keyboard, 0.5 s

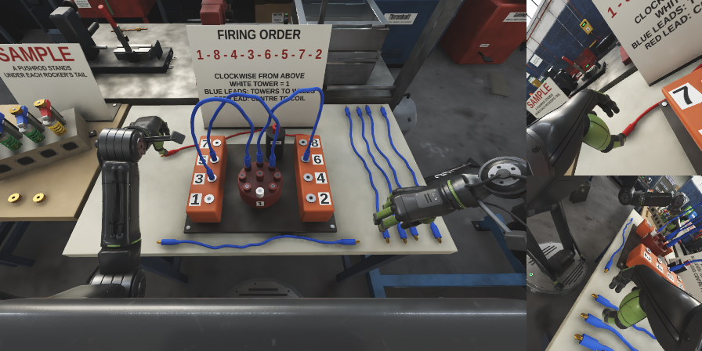R 320 519 188, 1 100 1, -100 1 0, 40, tips 15 19 124, 24 74 125, 6 74 125, -10 40 66, -21 39 59. L -295 496 434, -6 97 24, 17 25 -95, 40, tips 15 -19 125, 24 -74 126, 6 -75 125, -10 -40 66, -21 -39 60. Base. Head 0 57. Camera 1429, 0 84 54, 100 0 0

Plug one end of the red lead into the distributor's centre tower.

L> a8 f17 w15 k11 q13 l5 x1
